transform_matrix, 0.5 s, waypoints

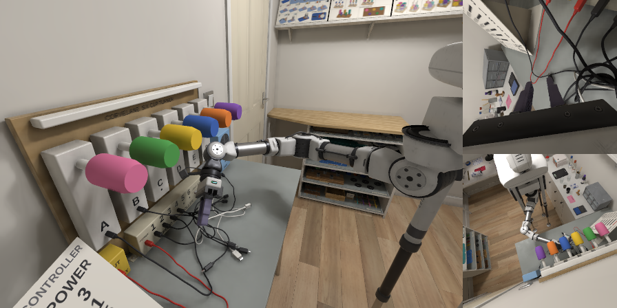R 771 213 952, -17 75 -64, 62 -42 -66, 28. Base. Camera 503 604 1391, 36 -83 -43, -92 -39 -2
matrix: 0.770 0.616 -0.166 0.771 0.501 -0.424 0.754 0.213 0.395 -0.664 -0.635 0.952; gripper: 0.028
base: 0.000 0.000 0.000

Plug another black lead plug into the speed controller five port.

matrix: 0.321 0.846 -0.427 0.740 0.850 -0.058 0.524 0.208 0.419 -0.531 -0.737 0.929
